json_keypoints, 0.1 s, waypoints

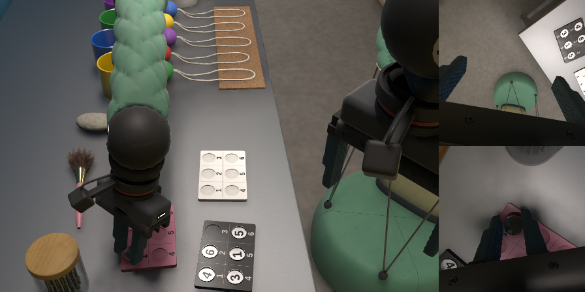R 967 -65 884, 25 3 -97, 16 -99 1, 25. L 832 240 1144, 0 0 -100, 0 -100 0, 110. Camera 1169 360 1516, -50 -54 -67, -73 68 0
{"right": {"points": [936.5, -69.4, 999.8, 963.4, -43.0, 883.7, 970.4, -87.5, 883.9]}, "left": {"points": [832.6, 239.9, 1264.0, 832.4, 175.0, 1143.9, 832.2, 305.0, 1144.0]}}

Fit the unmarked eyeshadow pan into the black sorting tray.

{"right": {"points": [832.5, -32.0, 1016.4, 859.9, -7.9, 900.4, 865.9, -47.6, 900.5]}, "left": {"points": [831.9, 239.9, 1264.4, 831.8, 175.1, 1144.3, 831.8, 305.1, 1144.5]}}
